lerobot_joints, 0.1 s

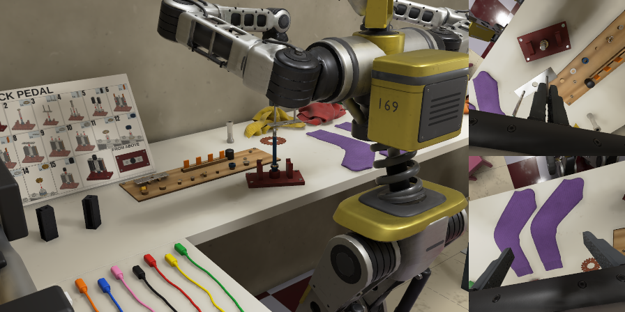R joints 100 78 -78 132 -73 105 -124, 300 -291 1052, 0 0 -100, 0 100 0, 110. L joints 110 20 -97 110 108 -84 28, 350 18 1026, 0 0 -100, 87 50 0, 5. Torso joints 411. Base. Camera -619 805 1347, 78 -52 -36, -57 -82 -3
{"right_j1.pos": 100.1, "right_j2.pos": 78.2, "right_j3.pos": -78.0, "right_j4.pos": 131.7, "right_j5.pos": -73.5, "right_j6.pos": 104.7, "right_j7.pos": -124.2, "right_grip.pos": 100, "left_j1.pos": 109.8, "left_j2.pos": 19.8, "left_j3.pos": -96.8, "left_j4.pos": 109.8, "left_j5.pos": 107.6, "left_j6.pos": -83.9, "left_j7.pos": 27.7, "left_grip.pos": 5, "t1.pos": 410.6, "forward.pos": 0.0, "left.pos": 0.0, "turn_left.pos": 0.0}

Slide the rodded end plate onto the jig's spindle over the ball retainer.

{"right_j1.pos": 100.1, "right_j2.pos": 78.2, "right_j3.pos": -78.0, "right_j4.pos": 131.7, "right_j5.pos": -73.5, "right_j6.pos": 104.7, "right_j7.pos": -124.2, "right_grip.pos": 100, "left_j1.pos": 112.1, "left_j2.pos": 27.1, "left_j3.pos": -92.8, "left_j4.pos": 115.8, "left_j5.pos": 111.0, "left_j6.pos": -88.5, "left_j7.pos": 17.3, "left_grip.pos": 0, "t1.pos": 410.5, "forward.pos": -0.3, "left.pos": 0.0, "turn_left.pos": 0.0}
